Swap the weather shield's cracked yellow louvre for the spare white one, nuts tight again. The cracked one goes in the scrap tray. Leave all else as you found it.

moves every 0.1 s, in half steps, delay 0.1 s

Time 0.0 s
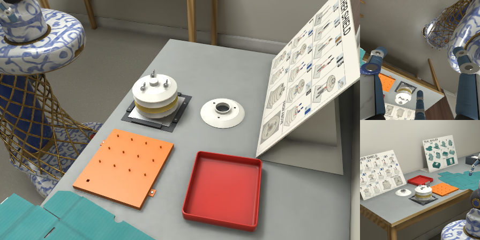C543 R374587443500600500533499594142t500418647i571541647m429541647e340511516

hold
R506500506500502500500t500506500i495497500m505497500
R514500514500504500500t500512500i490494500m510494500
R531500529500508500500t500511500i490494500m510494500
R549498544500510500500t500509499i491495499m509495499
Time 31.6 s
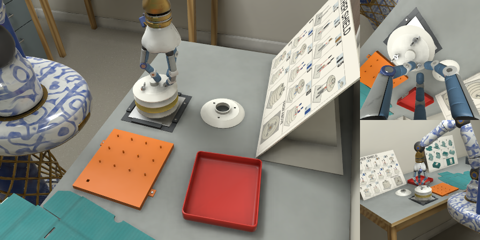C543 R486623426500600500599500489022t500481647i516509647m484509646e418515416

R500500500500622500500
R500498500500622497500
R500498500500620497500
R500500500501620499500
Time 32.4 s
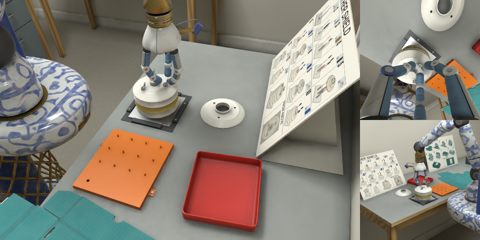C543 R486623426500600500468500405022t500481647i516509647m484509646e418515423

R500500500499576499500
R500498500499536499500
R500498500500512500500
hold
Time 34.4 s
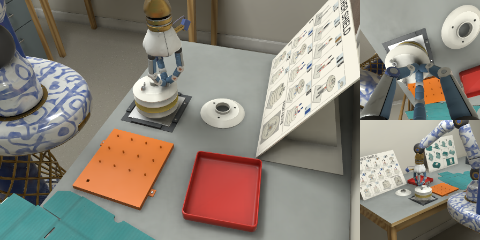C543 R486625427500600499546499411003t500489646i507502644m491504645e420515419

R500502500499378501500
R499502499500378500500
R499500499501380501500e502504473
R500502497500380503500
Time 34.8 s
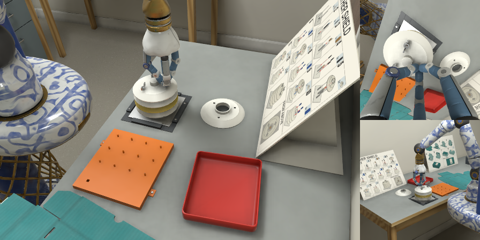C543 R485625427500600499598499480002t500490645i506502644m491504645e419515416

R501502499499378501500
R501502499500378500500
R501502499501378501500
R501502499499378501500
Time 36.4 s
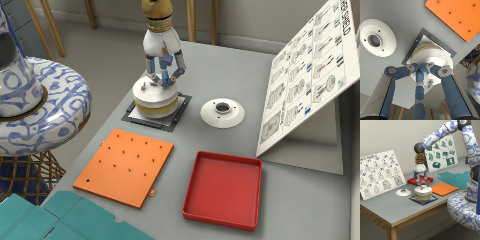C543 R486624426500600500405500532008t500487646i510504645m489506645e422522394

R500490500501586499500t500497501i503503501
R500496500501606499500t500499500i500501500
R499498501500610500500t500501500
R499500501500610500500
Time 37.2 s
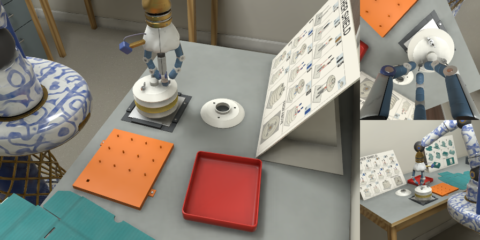C543 R486622426500600500510500600022t500481647i516509646m484509647e419517407

R500500500500610500500
R500500500500610500500
R500498500501610499500
R499498501501610499500
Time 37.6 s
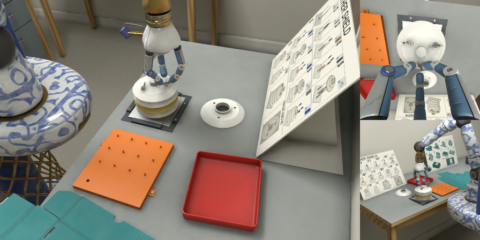C543 R486622426500600500579500561021t500481647i516509646m484509647e419516412

R499500501500608500500
R500500500500608500500
R501500501500604500500
R500500500500570500500
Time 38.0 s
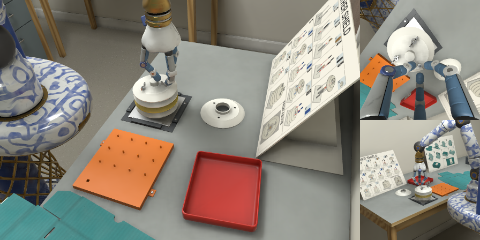C543 R486622427500600500599500485021t500481647i516509646m484509647e418515416

R500500500499534499500
hold
R500498500500502500500
hold
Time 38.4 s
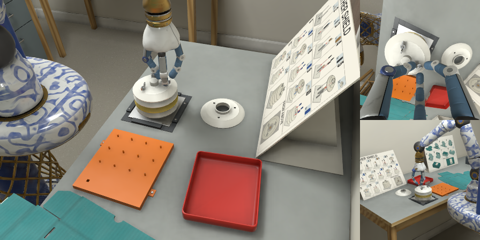C543 R486622427500600499588500452021t500481647i516509646m484509647e418515417

hold
R499510501500474500500
R499518501500450500500t500503500i498499500m503499500
R499516499500462500500t500505500i496498500m505497500
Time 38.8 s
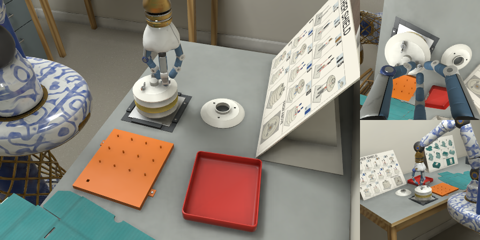C543 R486623427500600500591500459021t500481647i516509646m484509647e419515417

R499508499500484500500t500505500i496498500
Rt500504500i496498500m505497500e501502490
R500502500500490500500t500505500i496498500m505497500
R501502499500456500500t500505500i496498500m501500500
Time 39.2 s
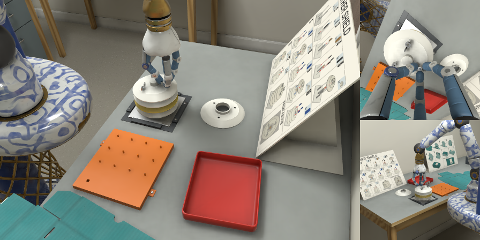C543 R485625427500600500597500476011t500487647i512507647m488507647e420516415

R500500500500418500500t500506500i495497500m500500499
R499500499500400500500t500507499i495497500
R500502497500396500500t500504498i498499499m504497498
R503502497500396500500t500506496i495497496m509495496
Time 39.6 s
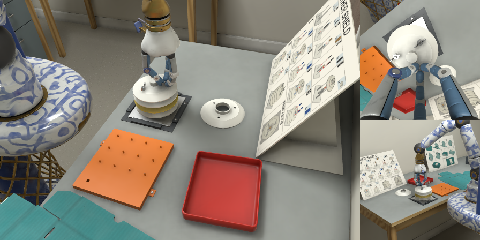C543 R485625427500600500597500525006t500490648i508505647m488507647e419516413

R503502497499396501500t500507495i494497495m510494495
R501500499499396501500t500507496m508495496
R501502499499396501500i495499498m505495498
R504502499500396500500i495498497m507495496
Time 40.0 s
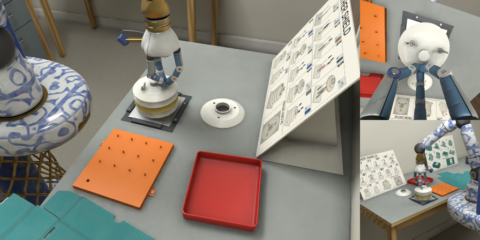C543 R485625426500600499553500585002t500490647i507502645m492506646e420517409

R503502500501396501500i495499498m506495497e507510465
R503502500499396501500
R503502500499402501500t500505497i496499498m505497497
R501502501500438500500t500502499i499500499m501499499
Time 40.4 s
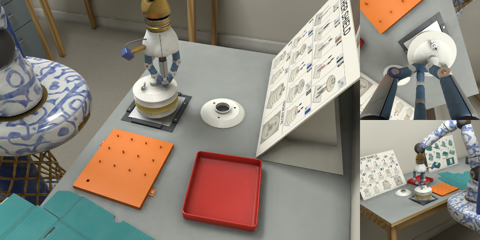C543 R485625426500600500480500598002t500491647i507502645m493506646e421518403

R503500500500476500500t500499500i501500500m499500500
R501498501i501501500m498500500
R501496501t500498500i502501500m498501500
R500492500t500497500i502502500m497502500
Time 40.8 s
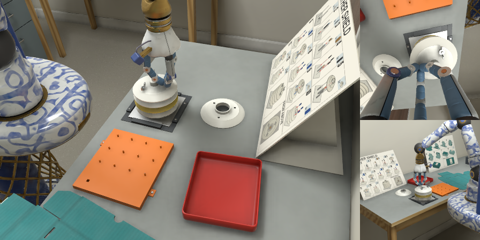C543 R485625426500600500453500588004t500489647i508502645m492506645e421519400

R500488500t500493500i505505501m494503501
R500488500t500493500i506506501
R500492500t500496500m495502501
Ri503503501
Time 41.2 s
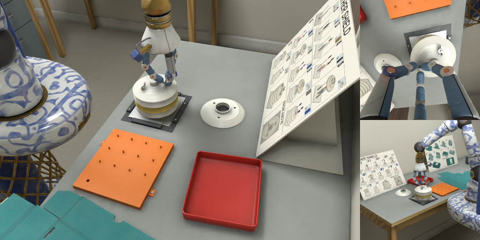C543 R486623426500600500453500588015t500483647i513506646m487509646e420519401

hold
Rm499500500
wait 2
R500494500500550500500
R500490500501598499500
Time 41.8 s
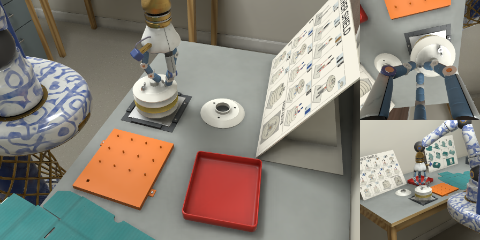C543 R486622426500600500453500588021t500481647i515509646m484509647e420519401

R497492503501616499500
R496498504500618500500
R496500507500620500500
R493500510501618499500
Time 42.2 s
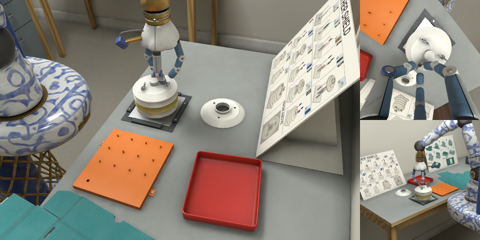C543 R485621426500600500530500595021t500481647i515509646m484509647e418516408

R489498514501618499500
R487500518500618500500
R487500521500618500500
R486500520501618499500
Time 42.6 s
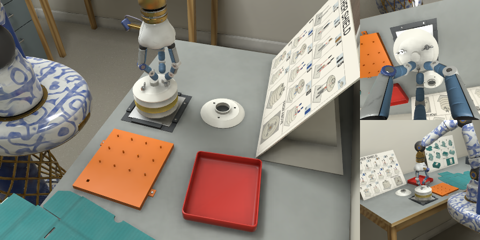C543 R483621429500600500593500538021t500481647i515509646m484509647e416514414

R484498518501620499500
R486498520501620499500
R486500520500618500500
R486500520500618500500
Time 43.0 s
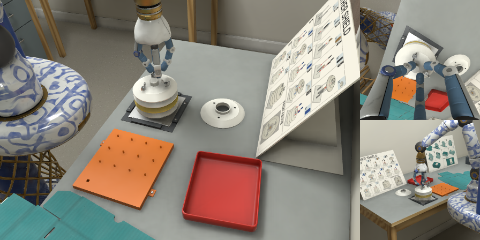C543 R480621434500600500588500453021t500481647i515509646m484509647e414513419

R487500515501618499500
R491500511501620499500
R494500508501620499500
R496500507500618500500
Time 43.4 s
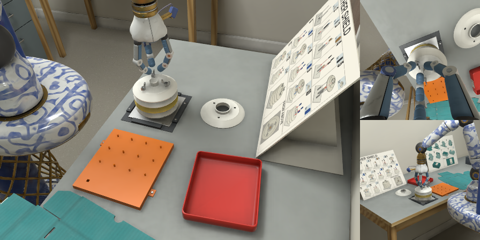C543 R477621437500600500520500402021t500481647i515509646m484509647e412512422

R497506503500618500500
R500512500500612500500
R500510500500576500500
R500504500500536500500
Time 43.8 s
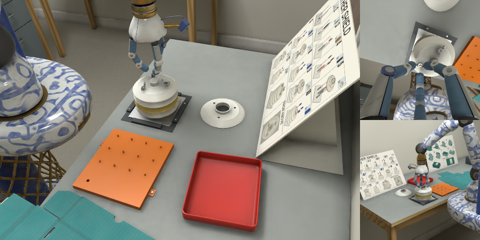C543 R477623438500600500438500421021t500481647i515509646m484509647e412512425

hold
hold
R500498500499500499500
hold
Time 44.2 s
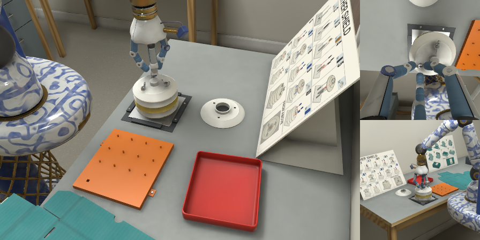C543 R477623438499600500427499432021t500481647i515509646m484509647e413512425

hold
R500510500500484500500
R499518499501472501500t500504499i498499500m502499500e511504489
R500516497501478501500t500506499i496498500m504497500
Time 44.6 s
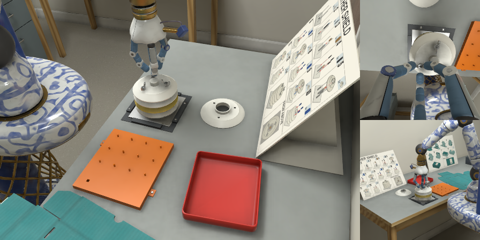C543 R477624438500600499429500429021t500481647i515509646m484509647e413512425

R500508497500490500500
R500504500500496500500t500500501i497499501m504497500
R497502500500490500500t500498500i497499501m505498500
R497500500500448500500i496498501m505498500
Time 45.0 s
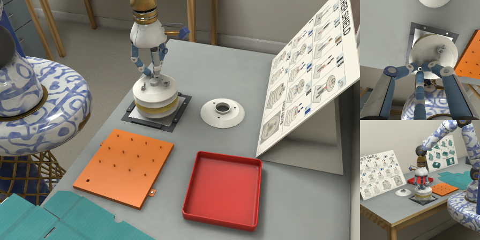C543 R477626438500600500437500422011t500486647i511506646m488507647e414513424

R499500501500404500500i498499500m500500499
R499500501500384500500t500506498i497498497m504498497
R500502500500380500500t500511496i494496495m508496495
R500500500500378500500t500513495i492494494m511494494
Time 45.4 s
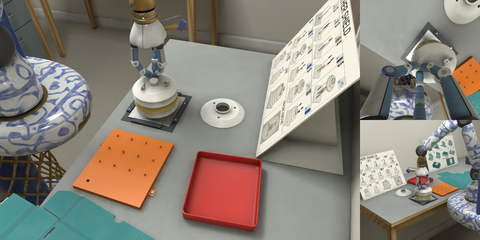C543 R477626438500600500491500400010t500483647i508505647m489505646e414513422

R499500499499378501500t500509496i493496496m510495495
R501502499499378501500t500507497i491495495m511497495
R501502501500378500500i492495495m510498495
R500502500501380501500t500504498i493495496
